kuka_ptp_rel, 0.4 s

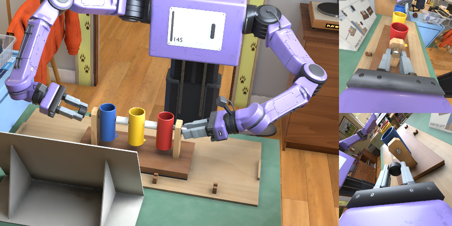R joints 118 53 18 73 52 -97 113, 524 -316 122, 3 96 -29, 86 -18 -48, 31. L joints 64 38 111 79 114 69 -94, 569 29 132, -5 -93 -38, -100 5 0, 27. Torso joints 769. Base. Camera 1998 93 1066, -85 -7 -52, -13 99 7

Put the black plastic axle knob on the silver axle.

R: PTP_REL {A1 -15.19, A2 -2.57, A3 12.26, A4 -14.88, A5 15.52, A6 -17.13, A7 11.12}
R: GRIP(21.3)
L: PTP_REL {A1 0.01, A2 0.01, A3 -0.01, A4 0.11, A5 -0.03, A6 -0.09, A7 0.11}
L: GRIP(17.0)
